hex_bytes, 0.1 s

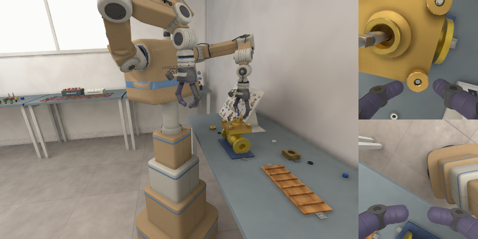R 23 188 656, 0 100 0, -61 0 79, 18, tips 0 -18 131, 0 17 131. L 325 329 947, 0 100 0, -39 0 92, 33, tips 0 25 146, 0 -24 146. Base. Camera 504, -2 34 94, 100 5 0

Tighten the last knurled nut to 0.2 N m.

800800800800800800DAC8008008008008008007FB8038467FE8006F2C128007EE80280081A800800800800
